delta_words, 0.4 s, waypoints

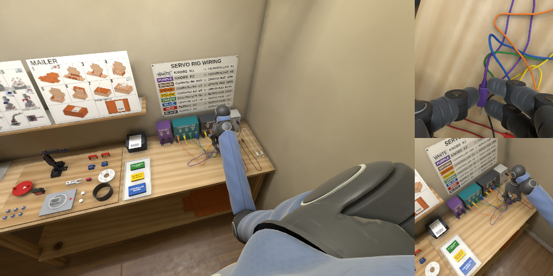R 72 823 743, -1 100 3, -57 -3 82, 7, tips 0 -17 176, 15 13 178, -15 12 177. Base. Head -34 45. Camera 944, 0 71 70, 100 0 0

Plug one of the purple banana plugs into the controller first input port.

R left 46 up 4 away 14 ccw 14 close 7t500508497i500493497m500494498 E501500
